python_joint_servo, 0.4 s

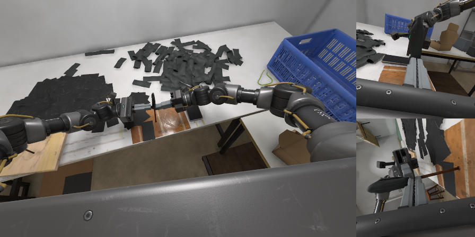R joints 58 28 -91 85 -12 25 -38, 517 35 114, 0 97 -24, 1 -24 -97, 2. L joints 58 37 -105 79 19 48 -117, 516 82 121, 0 -100 2, -100 0 -1, 1. Torso joints 734. Base. Camera 116 -8 664, 51 -6 -86, -12 -99 0
right.servo_j([1.018, 0.484, -1.596, 1.483, -0.203, 0.435, -0.665])
right.gripper.move(0.002)
left.servo_j([1.010, 0.653, -1.837, 1.378, 0.340, 0.843, -2.045])
left.gripper.move(0.001)
torso.move(0.734)
base.move(0.000, 0.000, 0.000)

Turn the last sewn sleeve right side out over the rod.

right.servo_j([1.023, 0.484, -1.603, 1.488, -0.215, 0.419, -0.664])
right.gripper.move(0.000)
left.servo_j([1.021, 0.658, -1.849, 1.387, 0.327, 0.830, -2.048])
left.gripper.move(0.012)
